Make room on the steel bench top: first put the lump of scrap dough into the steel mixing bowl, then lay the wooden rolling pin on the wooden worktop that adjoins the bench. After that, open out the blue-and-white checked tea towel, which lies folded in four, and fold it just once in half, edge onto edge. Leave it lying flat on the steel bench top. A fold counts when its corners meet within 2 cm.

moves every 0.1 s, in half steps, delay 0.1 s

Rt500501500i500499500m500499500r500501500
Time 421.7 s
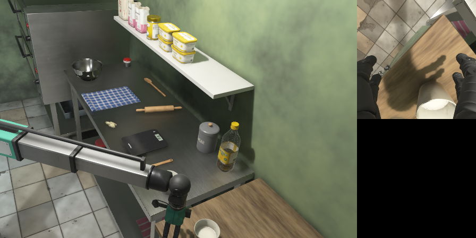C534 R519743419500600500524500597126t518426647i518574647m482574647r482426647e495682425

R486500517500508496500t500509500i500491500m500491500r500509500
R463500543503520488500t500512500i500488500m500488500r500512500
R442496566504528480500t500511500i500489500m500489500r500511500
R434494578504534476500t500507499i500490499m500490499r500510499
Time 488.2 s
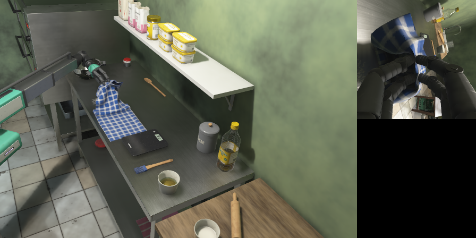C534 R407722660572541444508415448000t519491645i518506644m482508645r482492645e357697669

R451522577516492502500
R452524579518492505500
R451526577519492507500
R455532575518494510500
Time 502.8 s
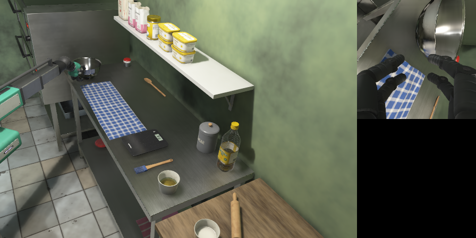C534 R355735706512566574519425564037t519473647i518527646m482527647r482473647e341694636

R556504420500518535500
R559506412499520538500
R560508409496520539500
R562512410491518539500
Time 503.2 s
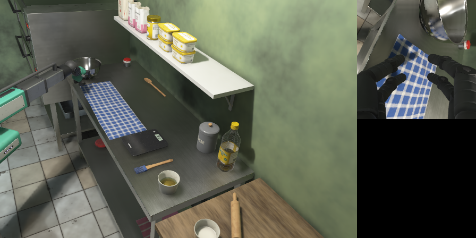C534 R366736690504568573544433560037t519473647i518527646m482527647r482473647e354694621

R561520411484518538500
R558524410479516536500
R557526413475514533500
R556528415473514532500
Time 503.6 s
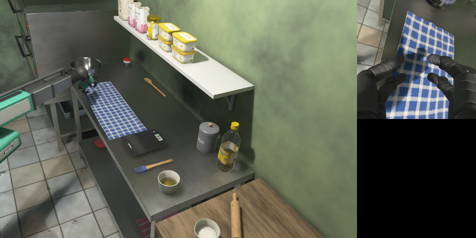C534 R379740669493575566569456557037t519473647i518527646m482527647r482473647e371694607

R556528415470514531500
R553524419470514531500
R547518430474514525500
R536512444480510518500
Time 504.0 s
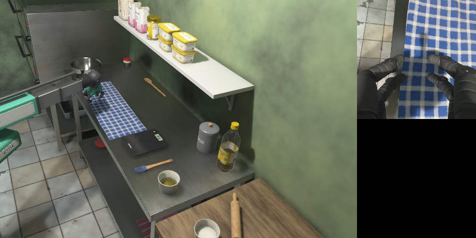C534 R391746650479584551582487555037t519473647i518527646m482527647r482473647e388694599

R519506469487506510500
R507502490
hold
hold
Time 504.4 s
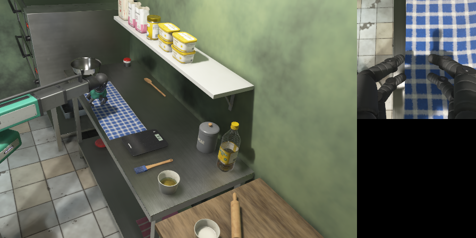C534 R396747642474586543586500551037t519473647i518527646m482527647r482473647e396694596

R499514503488500492500
R498526505476500485500
R499528507468500482500
R501526506465502481500
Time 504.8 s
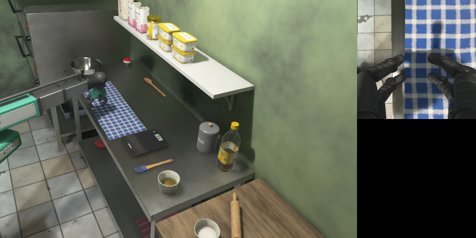C534 R395750642479591535586500551037t519473647i518527646m482527647r482473647e393694601

R499522507467502480500
R499516507467502480500
R500508504472502482500
R500504504479502488500
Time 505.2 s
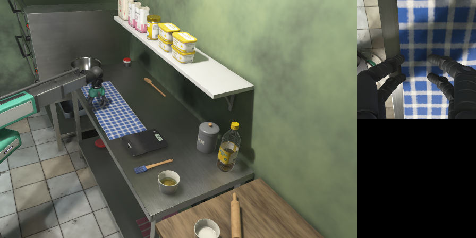C534 R396755643494599510587500550037t519473647i518527646m482527647r482473647e386694615

R499500503489500494500
R500500500497500497500
hold
hold
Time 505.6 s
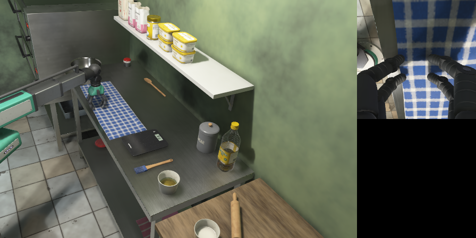C534 R396756643500600500587500549037t519473647i518527646m482527647r482473647e383694621

hold
R501506502
R500512500e501512502
R500514500e500514500
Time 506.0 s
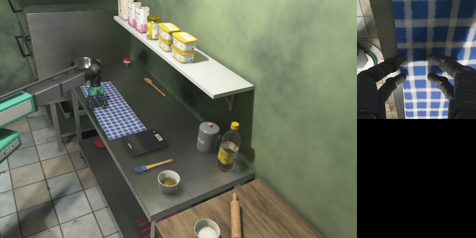C534 R396756643500600500587499549037t519473647i518527646m482527647r482473647e383695621

hold
hold
Rt499498500
R501502502
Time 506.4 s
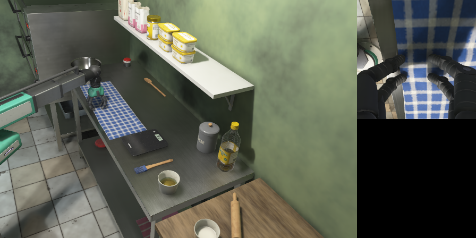C534 R396757643500600500587500549037t518474646i518527646m482527646r482474646e383696621

Rt499498500
Rt500498501r500498502
Rt500505500i500494500m500494500r500505501
Rt500510501i500489501m500489501r500510501
Rt500511501i500489501m500489501r500511501
Rt500501500i500497500m500497500r500502500
Rt500502500i500495499m500496499r500503500
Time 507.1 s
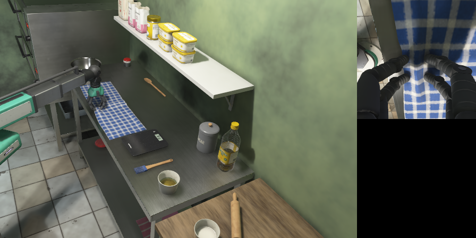C534 R396757643500600500587500549021t518482647i518519647m482519647r482482646e383696621

Rt500502500i500495499m500496499r500503500
Rt500503500
Rr500502500
hold
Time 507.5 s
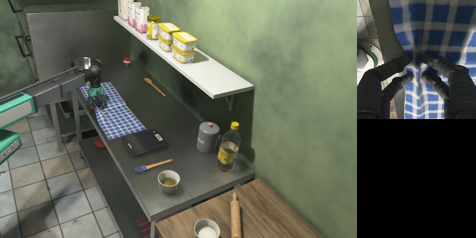C534 R396758643500600500587500549014t518485646i518515646m482515646r482486645e383696621

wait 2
R503498501
hold
R501498502r500501500
Rt500501500m500499500
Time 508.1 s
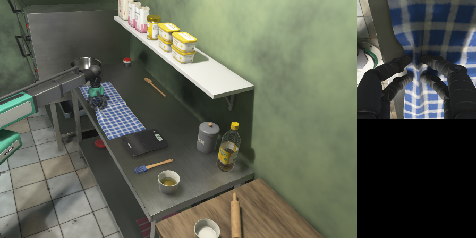C534 R396757643500600500587500549012t518485646i518513646m482514646r482486645e383696621

hold
Ri500499500
Rt500501500r500501500
hold
Ri500499500m500499500
Rt500501500
R500498500r500501500
R500496500i500499500m500499500
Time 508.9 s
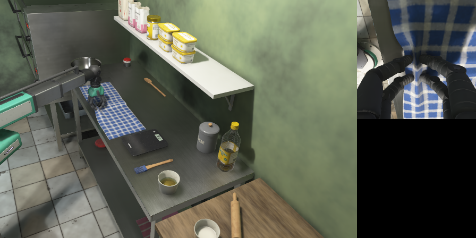C534 R396757643500600500587500549009t518487646i518512646m482512646r482488645e383696621

R500496500t500501500
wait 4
Ri500501500m500501500
hold
Ri500499500m500499500r500501500
Rt500501500
hold
Ri500499500m500499500r500501500
Ri500499500m500499500
Rt500501500
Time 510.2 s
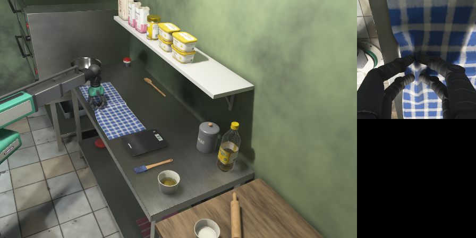C534 R396757643500600500587500549005t518490646i518510646m482511646r482489645e383695621

Ri500499500m500499500r500501500
hold
R500498500i500498500m500498500r500502500
R500486500t500501500e501486502
R500470500e501470502
R500462500r500502500e501462502
R500468500t500501500m500498500e500468500
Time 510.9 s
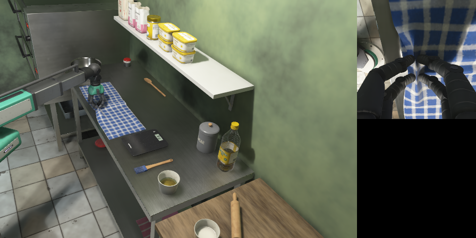C534 R396753643500600500587500549003t518490646i518509646m482509646r482491646e383692621

R500484500i500499500e500484500
Rt500501500
Rt500502499i500498499m500498499r500502499
hold
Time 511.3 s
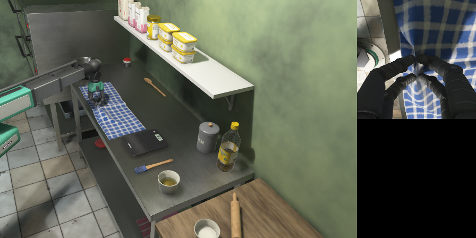C534 R396749643500600500587500549001t518491646i518508646m482508646r482491646e383687621

hold
Rt500501500
Rt500502500i500497499m500497499r500503499
R505500502506500495500t500505498i500492497m500492497r500508497
R514498507516500486500t500509496i500486494m500487494r500513494
R522492510523498479500t500510495i500484493m500485493r500515493
R526486514530498473500
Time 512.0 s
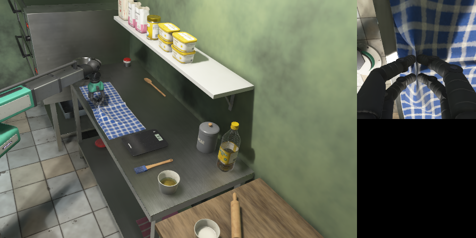C534 R398749644505600506587493549000t518492646i518508646m482508646r482492646e382688619

R529478515534498469500
R532470516536498468500
R534460517536498468500
R538452520534498469500
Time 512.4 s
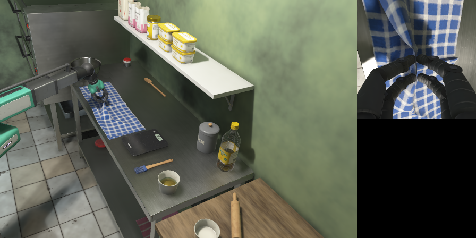C534 R405744648526592530581462545000t518492646i518508646m482508646r482492645e376688608

R544448524534500469500
R550442528534500469500
R556442532531500473500
R560442534529500476500
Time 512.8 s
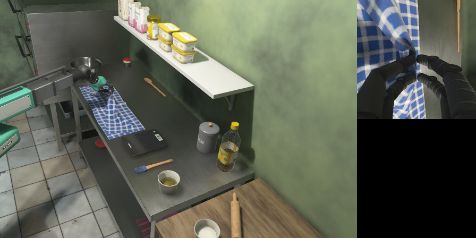C534 R415732654545572552568434531000t518492646i518508646m482508646r482492645e374688601

R563444537525500478500
R566450538521500479500
R571466540514500487500
R575484545506500495500
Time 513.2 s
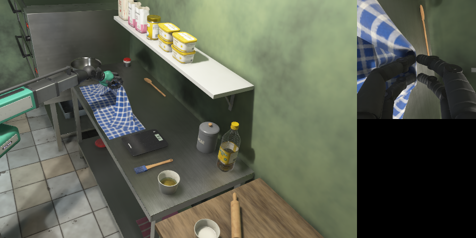C534 R429720663556552564556419517000t518492646i518508646m482508646r482492645e381688602

R573508546497500503500
R573528544488500512500
R570540543481500515500
R567546542478500519500
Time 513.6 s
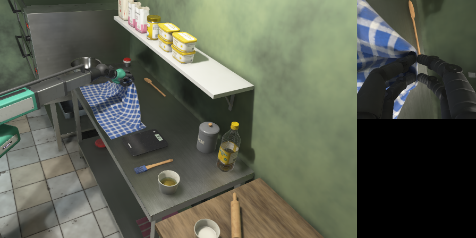C534 R446721673555554564557420519000t518492646i518508646m482508646r482492645e397688613

R560542536478500519500
R549534530481500515500
R528520518489500509500
R509510505
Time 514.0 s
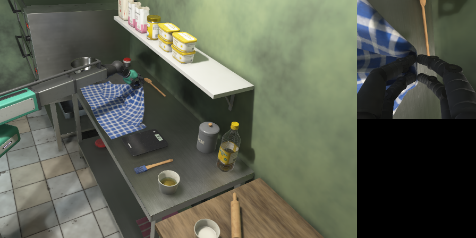C534 R459731681547570554567432530000t518492646i518508646m482508646r482492645e415687628

hold
hold
hold
hold
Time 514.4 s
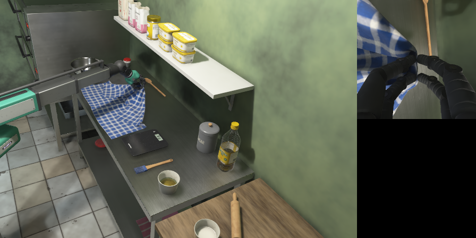C534 R460732681546572553568434531000t518492646i518508646m482508646r482492645e417688629

hold
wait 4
R513514509493500508500
R528528518484500514500
R538534525480500518500
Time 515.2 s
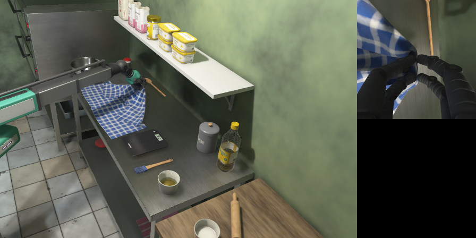C534 R462734682543575550570438534000t518492646i518508646m482508646r482492645e419688631

R539536524477500521500
R539534524477500521500
R539532524478500519500
R534524522479500516500
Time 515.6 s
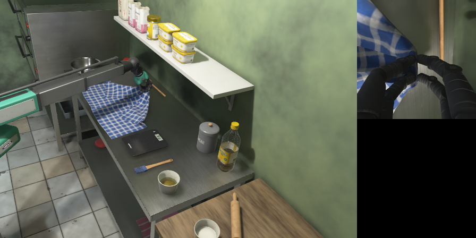C534 R470742687530588536579456543000t518492646i518508646m482508646r482492645e434687644

R526518519482500515500
R514510511491500509500
hold
hold
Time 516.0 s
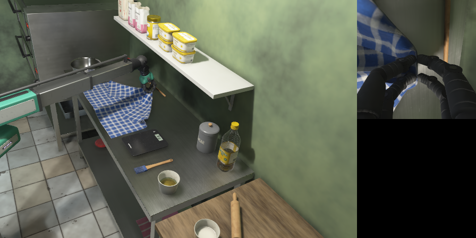C534 R475745690523594526582467547000t518492646i518508646m482508646r482492645e445688655

hold
hold
R500504500
R500516500e500516500
R502530499e500530500
